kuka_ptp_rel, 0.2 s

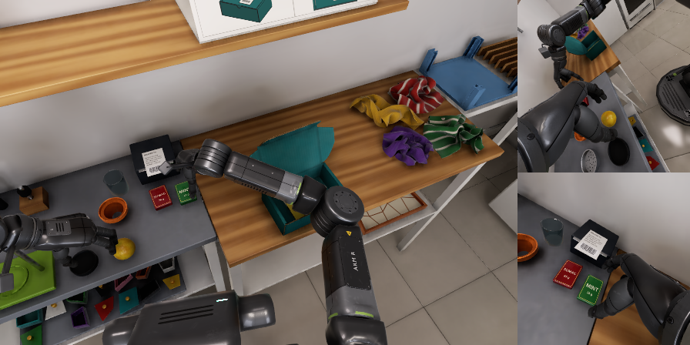R joints 91 16 -73 83 61 -71 56, 597 51 70, -6 23 -97, 97 26 0, 86, tips 15 -4 124, 24 97 125, 6 97 125, -9 40 65, -21 39 60. L joints 90 75 -57 118 118 -80 -27, 378 253 140, 0 -1 -100, -28 96 -1, 65, tips 15 -7 125, 24 -87 125, 6 -87 125, -10 -40 66, -22 -39 60. Torso joints 202. Base. Camera 44 -50 833, 58 -11 -81, -17 -99 1

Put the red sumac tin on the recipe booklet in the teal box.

R: PTP_REL {A1 -0.99, A2 -0.19, A3 -0.32, A4 -0.46, A5 -0.86, A6 0.89, A7 -0.12}
L: PTP_REL {A1 -0.02, A2 0.06, A3 0.01, A4 0.01, A5 0.03, A6 0.02, A7 -0.06}
L: GRIP(65.5)
